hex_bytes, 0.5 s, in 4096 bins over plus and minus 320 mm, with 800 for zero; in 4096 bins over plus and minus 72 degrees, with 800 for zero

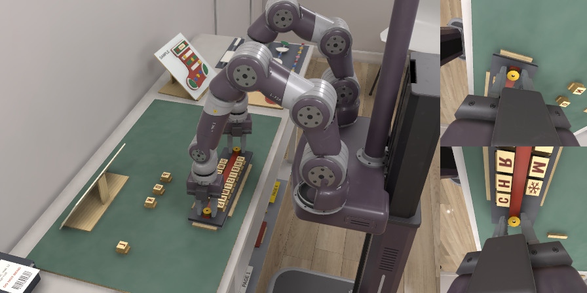R 33 940 1245, 0 100 0, -100 0 0, 31. L -60 940 955, 0 100 0, -98 0 22, 31. Base. Camera 991, -1 60 80, 100 2 0

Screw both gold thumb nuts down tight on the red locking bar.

7FE8018017FD80127FABD7FD8047FE8027FA282ABB800800800
